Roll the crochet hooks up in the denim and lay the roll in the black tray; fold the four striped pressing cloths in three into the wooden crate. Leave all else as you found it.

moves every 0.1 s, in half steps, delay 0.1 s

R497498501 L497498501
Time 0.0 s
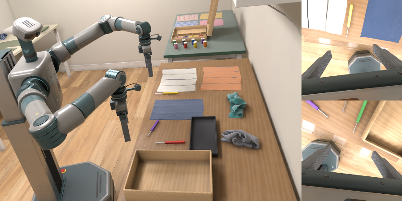C529 R451688513500600500514500401128e396633449 L477680652500600500514500401128e415614711

B503502498
B511506492
B523512483
B534517475
B543521470
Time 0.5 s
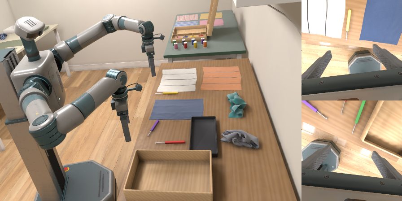C529 R454688512500600500510500401128e397633451 L484680650500600500511500401128e422614711

B548524466
B551525463
B551525462
R496496500 B549524465
B543521469
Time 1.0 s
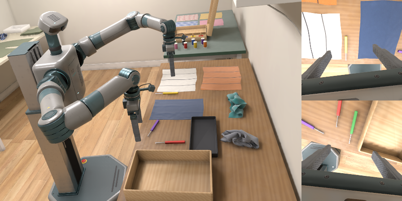C529 R468688510500600500496500400128e402633458 L518680643500600500497500400128e467614711

B535517474
B525513481
B514507490
hold
hold
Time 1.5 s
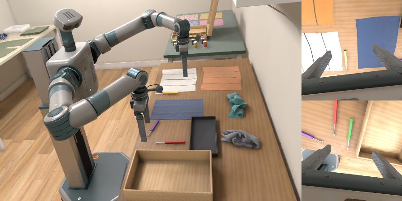C529 R473688509500600500490500400128e404633460 L531680638500600500491500400128e484614710

hold
hold
hold
hold
hold
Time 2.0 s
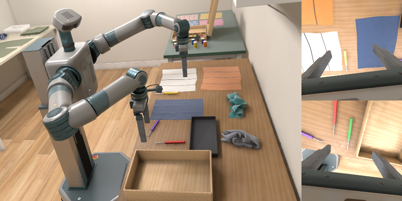C529 R473688509500600500490500400128e404633460 L531680638500600500491500400128e484614710

hold
hold
hold
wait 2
R498498505502502501500
R495500511504504502500
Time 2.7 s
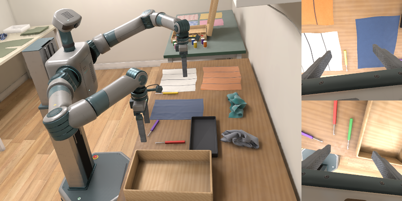C529 R473688509500600500490500400128e404633460 L531680638500600500491500400128e484614710

R494502519508506501500
R492504527512510503500
R489506535515514505500
R488506543521518507500
R483506552525522509500
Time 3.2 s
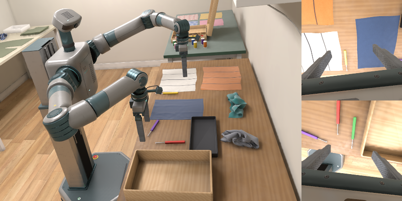C529 R472689514497600508483508402128e404634460 L531680638500600500491500400128e484614710

R483506558527526512500
R481502566531528514500
R483498573534532517500
R483492578537536521500
R484486580540542524500
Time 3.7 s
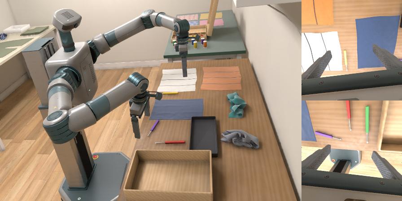C529 R468690527491595531461526412128e403637460 L531680638500600500491500400128e484614710

R487478584543546530500
R490468585545550536500e491512496
R494460587547554541500e493512497
R500450583548556545500e492508499
R506442579550558551500e490512498
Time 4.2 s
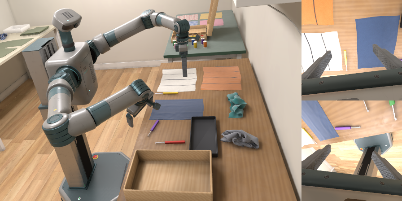C529 R466686544487578561429535439128e402639459 L531680638500600500491500400128e484614710

R518432572553560559500e493520497
R529424563554562566500
R542420549555564573500
R554420535557564578500
R568420519559562583500
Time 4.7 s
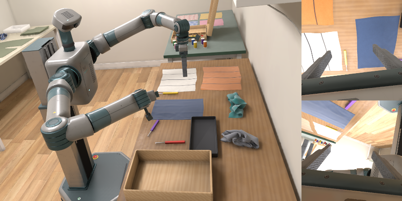C529 R470671559494544589401507490128e399643458 L531680638500600500491500400128e484614710

R580424503561562589500
R590430485564560592500
R599438470567560596500
R606450453569558596500
R610466440569558596500
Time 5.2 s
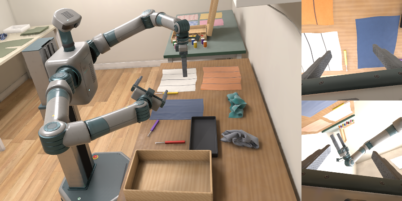C529 R491654558527502596430432521128e395647457 L531680638500600500491500400128e484614710

R611484429568558594500
R606504425566558593500
R595524424563556589500
R578544428558554587500e495498498
R558562434550552584500e494496499
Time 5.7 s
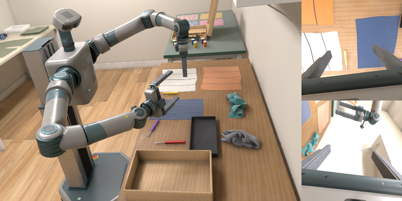C529 R515654542568494574500400492128e392648457 L531680638500600500491500400128e484614710

R538578445545548581500
R520588454538544581500
R505596460535540579500
R493596466531538577500
R481594474529538577500
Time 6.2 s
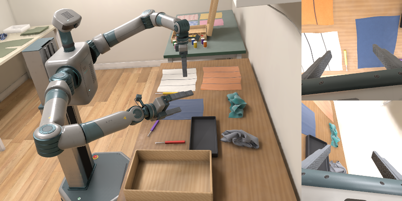C529 R522673530584524549548426453128e391646457 L531680638500600500491500400128e484614710

R475588478526538575500
R470578478523538572500
R466568478520538568500
R464554477517540565500
R463542479514540561500
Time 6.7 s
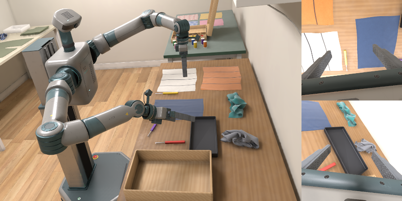C529 R516691524573560533560469426128e396645457 L531680638500600500491500400128e484614710

R462532481512540558500
R462522481509540554500
R460512482508540552500
R457504483506538546500
R455498484503536543500
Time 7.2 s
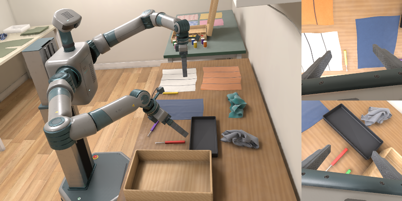C529 R508697520549584520541498409128e404641460 L531680638500600500491500400128e484614710

R453492488501534542500
R454488490498534539500
R454484490497530536500
R456482491496528533500
R458478492495526531500
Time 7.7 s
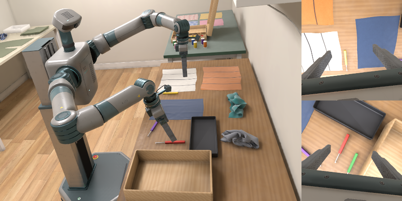C529 R498696517526596511515507401128e410637462 L531680638500600500491500400128e484614710

R459478495495522526500
R461478494494520524500
R465478495495518522500e526492511
R469480495494516519500e526494511
R473482497495512515500e522496510
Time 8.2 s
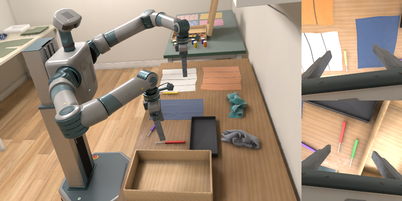C529 R490691515509600504497504400128e415634464 L531680638500600500491500400128e484614710

R477482497494510513500
R481484498496508509500
R485488500497506507500
hold
hold
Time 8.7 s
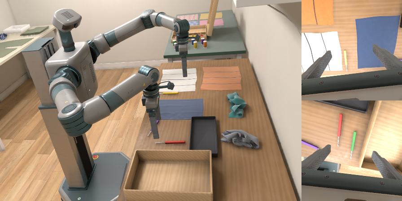C529 R486689514501600500490500400128e417633465 L531680638500600500491500400128e484614710

R497498503499500502500
hold
hold
R499496502
R499496502500500500484 L497498503500500500485
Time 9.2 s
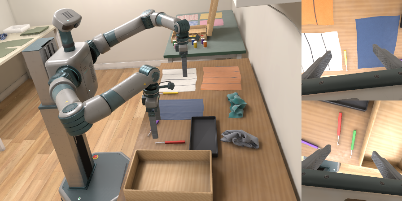C529 R486688514500600500490500400128e417633465 L531680638500600500491500400128e484614710

R497498501 L493502506
R497502501500500500472 L487506510500502500472
R496508500 L475516517
R494512499500500500485 L463524523500504500485
R492518499 L453532532500504500500
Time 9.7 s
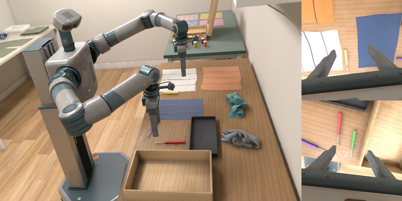C529 R485690513500600500490500400081e417634465 L527683640500600501490501401084e483615713

R490522498501500498484 L446538537498504499486
R490526498 L441544539498506499500
R490530498498500499485 L436550540500506500485
R492532499 L439554539499506502500e485524548
R493534497500500500484 L442556536499504502485
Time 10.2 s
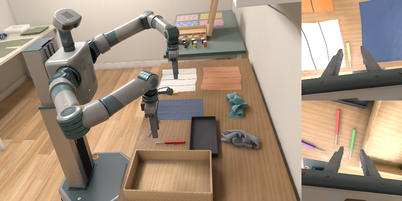C529 R484696512500600500490500400050e414636464 L515693648501600500486500401055e480620726

R495536498 L449556532499504502500
R496536498 L456554526500504500500
R497544501 L462558520500504500500
R497554501 L469564517500504500495
R497566501 L473568512
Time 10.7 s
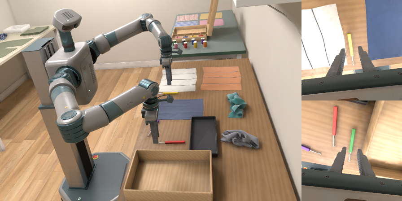C529 R483706512500600500490500400034e413640463 L505706653501600500483500402035e478626733

R497572501 L476570509499502502497e503538508
R499562502 L481562509e503530503
R499548502 L486548507
R498528504 L491526505
hold
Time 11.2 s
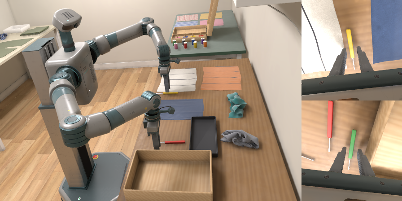C529 R483719512500600500490500400034e414645463 L502719655500600500482500402032e478632734

L497502503
R497498501
hold
L499498502
hold
R497496501
R497494503 L498496504
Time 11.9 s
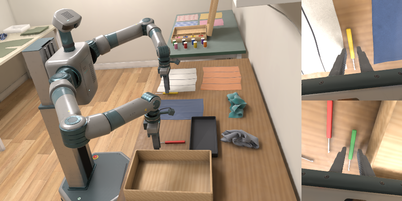C529 R483719512500600500490500400034e413645463 L502719655500600500482500402032e478633734

hold
hold
L497498501
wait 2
R499504502 L497504501
R499510502 L499510502
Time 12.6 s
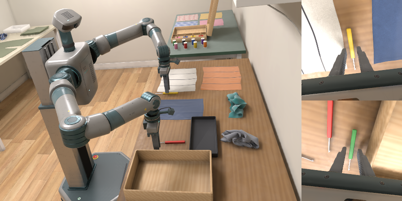C529 R483719512500600500490500400034e413645463 L501719655500600500482500402032e478633735

R498518504 L499520502
R498522504 L499524502
R498522504e509504504 L497524501
R499518502e509502504 L497518501
R499510502 L497510501
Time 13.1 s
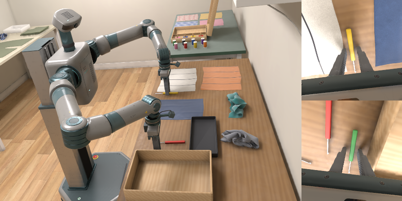C529 R483724512500600500490500400034e414646463 L501724655500600500482500402032e478635734

hold
hold
L499502502500502500500
hold
hold
R497498501500500500493 L497502501498500499493
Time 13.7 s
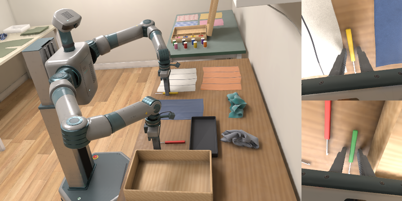C529 R483725512500600500490500400034e414646463 L502724655500600500481500402032e478635734

hold
R499498502500500500493
L499502502500500500493
R499498502498500499493
L499502502499500502493
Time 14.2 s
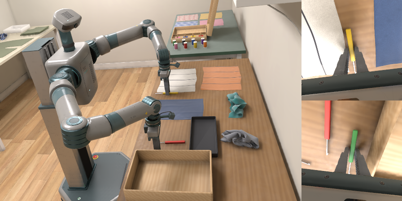C529 R483725512500600500490500400013e414646463 L502724655500600500481500402018e478635734

R497498501500500500495
L497502501498500499495
hold
R499498502
hold
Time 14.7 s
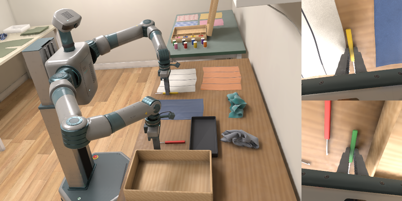C529 R483725512500600500490500401013e414646463 L502724655500600500481500402013e478636734

hold
R499492502 L497498501
R498486504 L498492499
R498476504 L498480499
R498472505 L499472497
R499472506 L497466497
R500478509 L496468494
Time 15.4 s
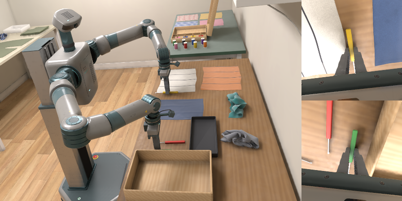C529 R483721513500600500490500401013e414645463 L502721654500600500481500402013e478634734

R507486514 L494470489500504500500
R515492520 L493474482500510500500
R528494530 L487476470500518500500
R539496539 L483476460500528500500
R549498546 L480478447500536500500e520486454
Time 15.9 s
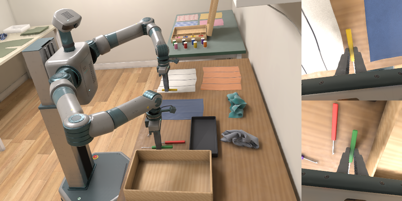C529 R486719517500600500490500401013e420645466 L500715650500600500474500403013e480631730

R553498548 L476478441500542500500e523484444
R551498547 L474480436500546500500e523484438
R548496544 L473482433500548500500
R537496534 L473486433499546502500
R528496526 L475490434499546502500
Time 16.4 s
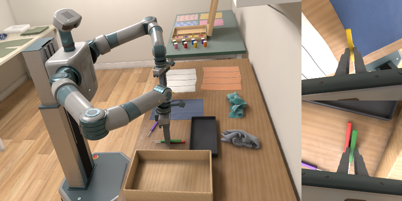C529 R498719527500600500490500401013e433645473 L495711636500600500444500417013e485627718

R513500515 L473494433500548500500
R506502507 L473498429498550499500
R499504502 L472498426498552499500
R499506502e504498502 L473498427498550499500
L479498438498542499500
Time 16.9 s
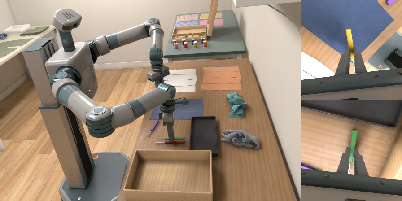C529 R500719529500600500490500401013e435645475 L490710620500600500417500444013e489628703

R499502502 L484498453498532499500
L489498475498520499500
hold
L498498499500502500500
hold
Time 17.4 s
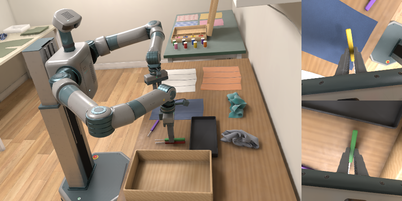C529 R501720529500600500490500400013e435645475 L488710612500600499408500461013e490629697

hold
R497500501
R497502501
R497502501
R499504502
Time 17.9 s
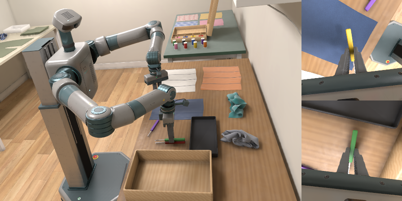C529 R500721529500600500490500401013e435645475 L488710612500600500408500461013e490629696

hold
R499502502498500499510
hold
hold
hold
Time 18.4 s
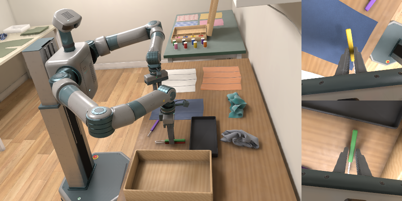C529 R501722529500600500490500401023e435645475 L488710612500600500408500461013e490629696

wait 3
R497500501
R497502501
R497506501
R498508504
R498508504
R499508502
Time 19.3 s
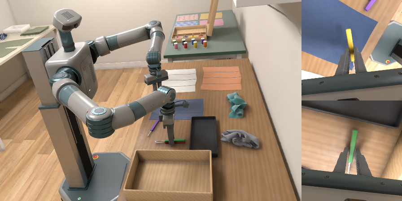C529 R500723529500600500490500401023e435646475 L488710612500600500408500461013e490629696

R497506501
R497504501
hold
R499500502
hold
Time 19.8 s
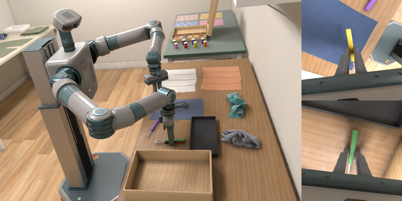C529 R500725529500600500490500400023e435647475 L488710612500600500408500461013e490629696

hold
R499498502500500500493
hold
R497498501500500500494
hold
R497498501500500500495
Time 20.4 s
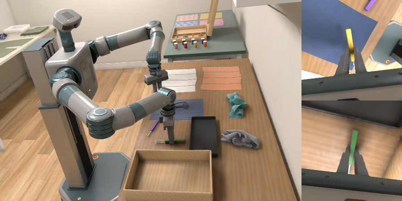C529 R500725529500600500490500400013e435647475 L488710612500600500408500461013e490629696

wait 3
R499496502 L495500491500506500500
L492500479500512500500e502498475
R499492502 L487502459500522500500
R497490501 L483502444500530500500
R498486499 L478504427500540500500
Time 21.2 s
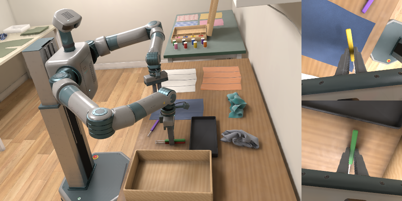C529 R501724529500600500490500400013e435647475 L487711608500600500405500469013e491629690

R496486498 L476504417499544497500
R498484499 L475504410499546497500
R498484499 L475504410498546499500
R498484499 L476504417498542499500e493510413
R499484497 L479506425498536499500e491510426
